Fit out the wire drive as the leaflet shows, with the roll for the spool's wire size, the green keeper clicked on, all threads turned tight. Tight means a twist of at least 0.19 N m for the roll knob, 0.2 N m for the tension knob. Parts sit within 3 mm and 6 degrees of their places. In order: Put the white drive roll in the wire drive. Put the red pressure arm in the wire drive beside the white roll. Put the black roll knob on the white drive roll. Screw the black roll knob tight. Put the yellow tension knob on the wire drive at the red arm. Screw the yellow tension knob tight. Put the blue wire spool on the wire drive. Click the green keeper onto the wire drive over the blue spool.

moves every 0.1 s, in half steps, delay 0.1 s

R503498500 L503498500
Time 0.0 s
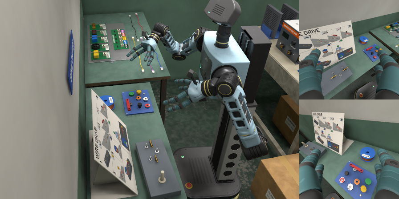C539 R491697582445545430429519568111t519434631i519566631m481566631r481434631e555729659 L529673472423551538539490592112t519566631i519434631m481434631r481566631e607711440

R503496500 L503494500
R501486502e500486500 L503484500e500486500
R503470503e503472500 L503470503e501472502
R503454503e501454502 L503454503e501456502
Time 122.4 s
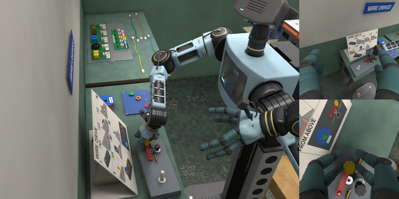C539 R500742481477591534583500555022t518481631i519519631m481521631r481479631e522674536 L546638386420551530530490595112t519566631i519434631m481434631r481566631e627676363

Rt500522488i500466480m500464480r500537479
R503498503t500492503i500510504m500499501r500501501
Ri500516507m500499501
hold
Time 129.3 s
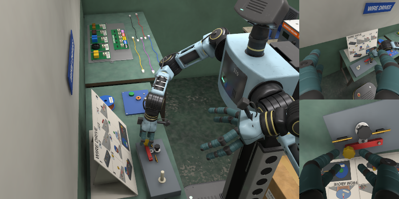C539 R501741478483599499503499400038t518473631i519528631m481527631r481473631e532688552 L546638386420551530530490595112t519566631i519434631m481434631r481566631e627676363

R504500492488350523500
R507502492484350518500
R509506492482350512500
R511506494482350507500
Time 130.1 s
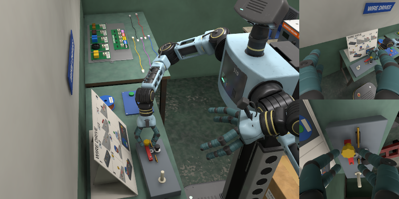C539 R503742474508592462598499520038t518473631i519528631m481527631r481473631e531679565 L546638387420551530530490595112t519566631i519434631m481434631r481566631e627676363

hold
hold
hold
hold
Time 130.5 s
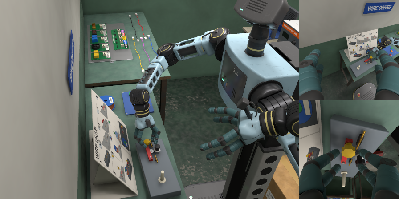C539 R504743474518591464589500545038t518473631i519528631m481527631r481473631e529679562 L546638386420551530530490595112t519566631i519434631m481434631r481566631e627676363

hold
Rt500506500i500494500m500494500r500505500
Rt500505499i500494499m500493499r500506499
Rt500519493i500471489m500471489r500528489
Rt500505500i500495500m500495500r500504500
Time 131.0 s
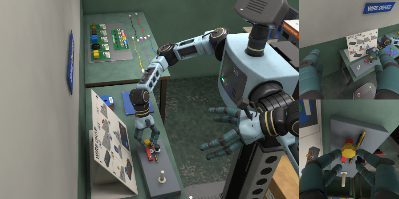C539 R504743474518591464589500545028t518478631i519522631m481521631r481478630e529679561 L546638386420551530530490595112t519566631i519434631m481434631r481566631e627676363

Rt500498501i500503501m500499501r500501502
Rt500510497i500484494m500492497r500507498
Rt500527486i500460475m500466477r500534478
Rt500539473i500448452m500454454r500547454
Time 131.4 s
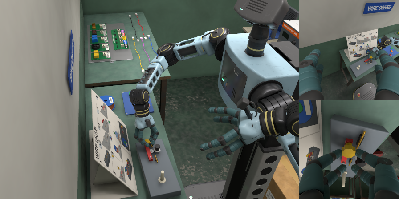C539 R504743474518591464589500545022t518480630i519519630m481508628r481490628e529678561 L546638386420551530530490595112t519566631i519434631m481434631r481566631e627676363

Rt500539472i500449451m500461459r500539459
Rt501540473i500448450r500540458
R501498502500504500500t501539473
R500498503500526500500
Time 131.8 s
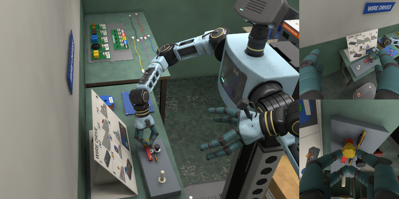C539 R504743474519591464589500545020t519482629i519518630m481503625r481495626e529679561 L546638386420551530530490595112t519566631i519434631m481434631r481566631e627676363

R497498503500554500500
R494498502498590501500
R491498502498616501500
R491498505498632501500
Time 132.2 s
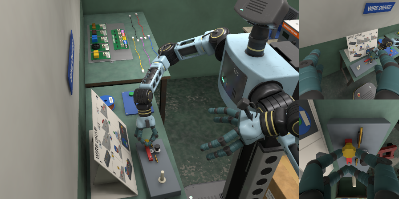C539 R503743474506592460599500515020t519482629i519518630m481503625r481495626e530679564 L546638386420551530530490595112t519566631i519434631m481434631r481566631e627676363

R491498505498640501500
R491498508498644501500
R492498509498646501500
R494498512497646503500
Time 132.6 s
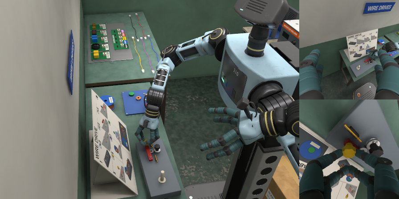C539 R500743474477592467582500443020t519482629i519518630m481503625r481495626e534683566 L546638386420551530530490595112t519566631i519434631m481434631r481566631e627676363

R497498513497646503500
R498496514497646503500
R501496514498646501500
R503496513500646503500
